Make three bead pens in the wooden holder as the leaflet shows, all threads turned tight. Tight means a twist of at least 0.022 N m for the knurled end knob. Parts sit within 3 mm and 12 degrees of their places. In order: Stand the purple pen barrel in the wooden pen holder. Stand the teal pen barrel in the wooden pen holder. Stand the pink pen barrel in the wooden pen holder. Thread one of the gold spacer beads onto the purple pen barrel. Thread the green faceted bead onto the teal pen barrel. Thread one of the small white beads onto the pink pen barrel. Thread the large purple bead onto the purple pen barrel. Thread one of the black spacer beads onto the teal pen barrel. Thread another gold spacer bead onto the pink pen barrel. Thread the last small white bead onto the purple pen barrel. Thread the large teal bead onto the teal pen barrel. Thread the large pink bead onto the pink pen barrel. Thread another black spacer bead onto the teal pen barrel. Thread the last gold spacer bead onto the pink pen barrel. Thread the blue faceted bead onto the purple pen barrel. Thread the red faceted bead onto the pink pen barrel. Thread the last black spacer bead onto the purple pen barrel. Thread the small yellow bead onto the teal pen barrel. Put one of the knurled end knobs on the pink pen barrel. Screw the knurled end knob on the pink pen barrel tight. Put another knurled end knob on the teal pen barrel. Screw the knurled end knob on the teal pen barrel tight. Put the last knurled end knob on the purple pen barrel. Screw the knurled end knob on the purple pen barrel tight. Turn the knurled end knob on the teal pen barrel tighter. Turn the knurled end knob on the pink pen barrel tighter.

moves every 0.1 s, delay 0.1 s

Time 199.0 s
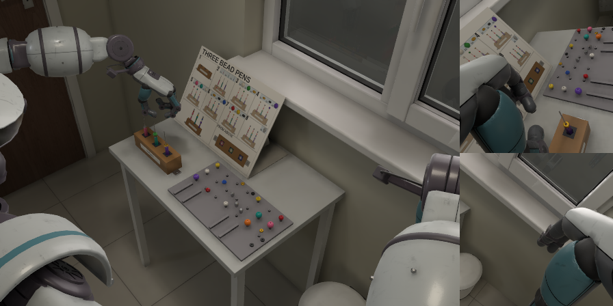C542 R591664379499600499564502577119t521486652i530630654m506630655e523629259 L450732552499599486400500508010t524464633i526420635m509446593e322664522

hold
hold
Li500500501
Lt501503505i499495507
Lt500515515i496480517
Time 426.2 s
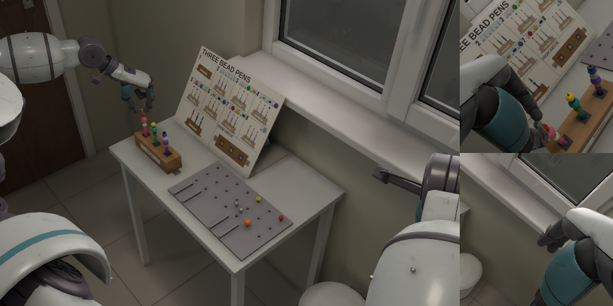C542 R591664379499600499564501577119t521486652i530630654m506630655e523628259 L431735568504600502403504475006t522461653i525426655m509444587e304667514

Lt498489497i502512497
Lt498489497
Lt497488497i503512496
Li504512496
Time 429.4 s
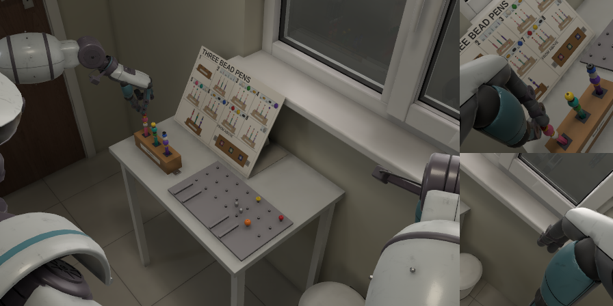C542 R591664379499600499564501577119t521486652i530630654m506630655e523628259 L431735568503600502403504475000t512451653i534439654m509444587e303667514

Lt505508500i496492500
Lt511508500i490492500
Lt513506500i489494500
Lt509501500i492500500
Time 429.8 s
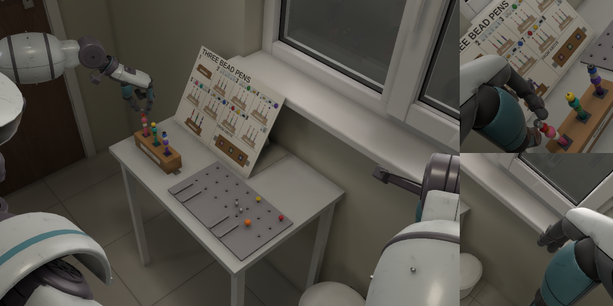C542 R591664379499600499564501577119t521486652i530630654m506630655e523628259 L431735569504600502403504475002t514459653i532428655m509444587e304667514

Lt505494499i497507499
Lt502488498i500513498
Lt499487497i501513496
Li502512496
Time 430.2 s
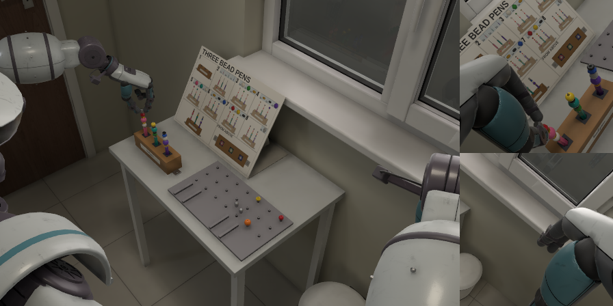C542 R591664379499600499564501577119t521486652i530630654m506630655e523628259 L431735568504600502403504475001t523458653i525430655m509444587e304667514

hold
Lt498488497i503511496
Lt498487497i504512496
Lt497486497i504512496
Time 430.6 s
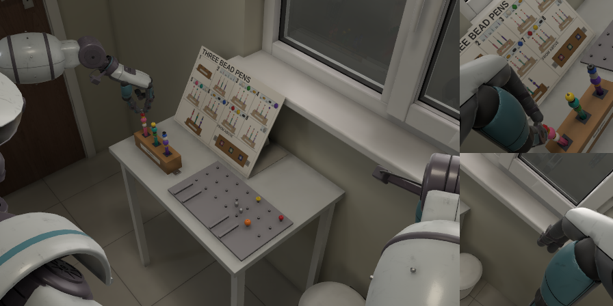C542 R591664379499600499564501577119t521486652i530630654m506630655e523628259 L431735568504600502403504475000t522457653i525431655m509444587e304667514

Li504513497
Lt499487498
Li502508498
Lt494501501i504496502
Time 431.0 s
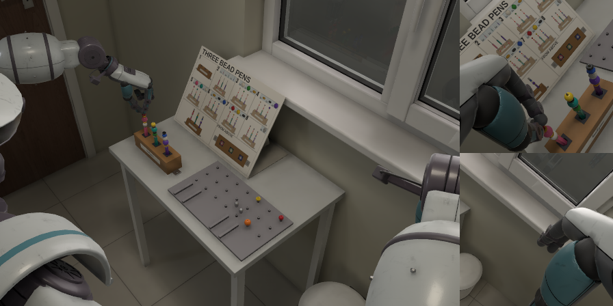C542 R591664379499600499564501577119t521486652i530630654m506630655e523628259 L431735568503600502403504475000t518451652i531440653m509444587e303667514

Lt491503500i505493502
Lt491504500i506492502
Lt495504500i503493501
Lt502507500i498493500
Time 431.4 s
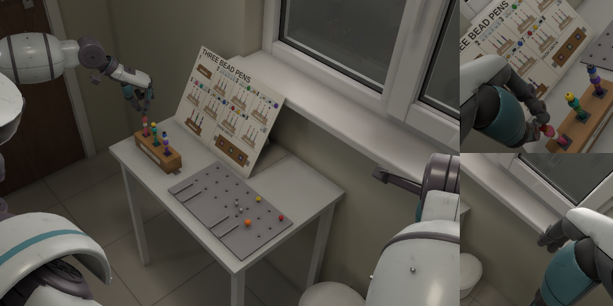C542 R591664379499600499564501577119t521486652i530630654m506630655e523628259 L431735568504600502403504475000t510452653i536435655m509444587e304667514

Lt509509500i492492500
Lt513508500i488493500
Lt511504500i490497500
Lt507496499i495505499
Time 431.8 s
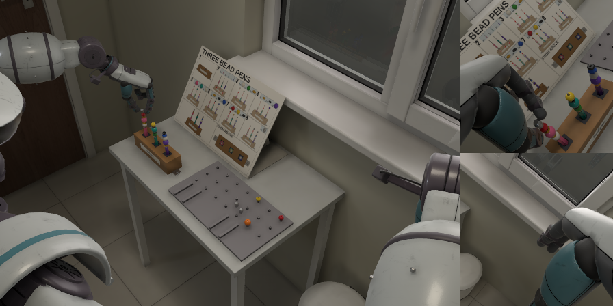C542 R591664379499600499564501577119t521486652i530630654m506630655e523628259 L431735569504600502403504475003t514459653i532428655m509444587e304667514

Lt503489498i499511498
Lt502486497i502514497
Lt499489497i502512497
Lt498489497
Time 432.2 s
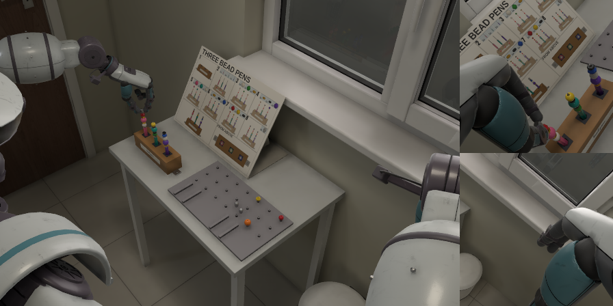C542 R591664379499600499564501577119t521486652i530630654m506630655e523628259 L431735568504600502403504475000t523458653i524430655m509444587e304667514

L500501500
Li503511496
Lt498488497
Li503512496
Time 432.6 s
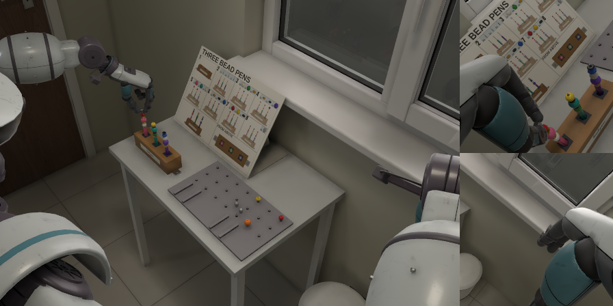C542 R591664379499600499564501577119t521486652i530630654m506630655e523628259 L431735568504600502403504475000t522457653i525430655m509444587e304668514

Lt498488497i502512496
Lt499488497i502512496
hold
Lt498502500i502497500
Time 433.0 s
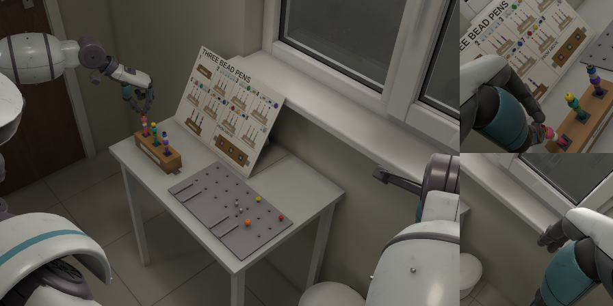C542 R591664379499600499564501577119t521486652i530630654m506630655e523628259 L431735568504600502403504475000t518455653i528433655m509444587e304668514

Lt497506501i503492502
Lt497508501
Lt500506500i500493501
Lt504504500i496496500
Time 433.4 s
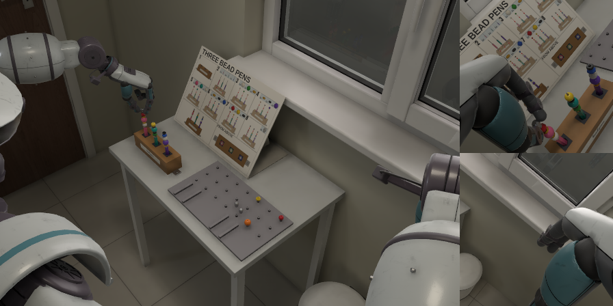C542 R591664379499600499564501577119t521486652i530630654m506630655e523628259 L431735568503600502403504475001t515458653i532429655m509444587e304668514

Lt507503500i493497500
Lt507502500i494498500
Lt505497499i497503499
Lt503491499i500509498
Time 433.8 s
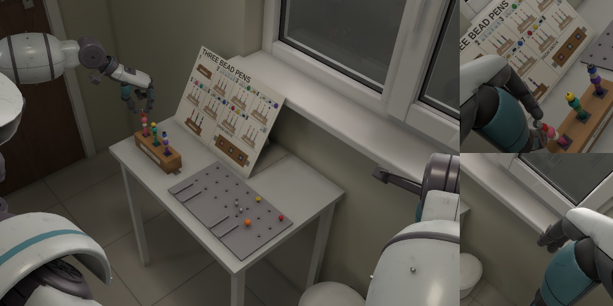C542 R591664379499600499564501577119t521486652i530630654m506630655e523628259 L431735568504600502403504475007t521462653i525425655m509444587e304668514

Lt501486498i501514497
Lt499488498i502513497
hold
Lt499490497
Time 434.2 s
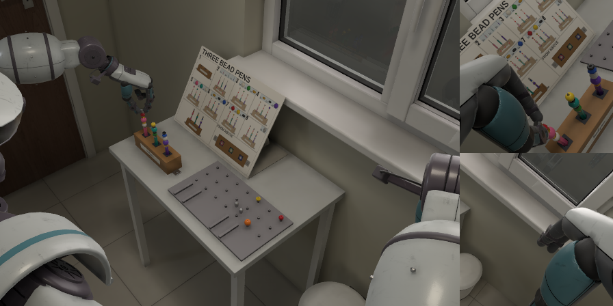C542 R591664379499600499564501577119t521486652i530630654m506630655e523628259 L431735568504600502403504475000t523457653i524430655m509444587e304668514

hold
Lt499489497
hold
hold
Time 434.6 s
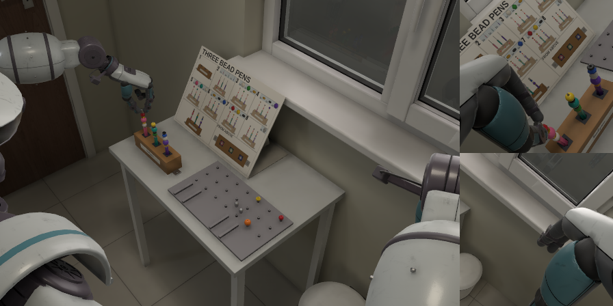C542 R591664379499600499564501577119t521486652i530630654m506630655e523628259 L431735568504600502403504475000t522457653i525430655m509444587e304668514

hold
hold
Lt499501500i501500500
Lt499504500i501497500
Lt499505500i501495500
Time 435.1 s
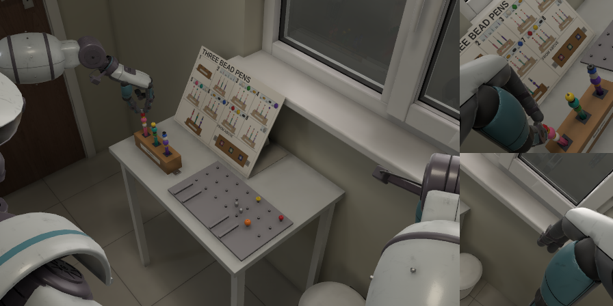C542 R591664379499600499564501577119t521486652i530630654m506630655e523628259 L431735568504600502403504475000t522457653i526430655m509444587e304668514

hold
Lt501502500i499498500
Li498499500
Lt502501500
Lt502499500i499502500
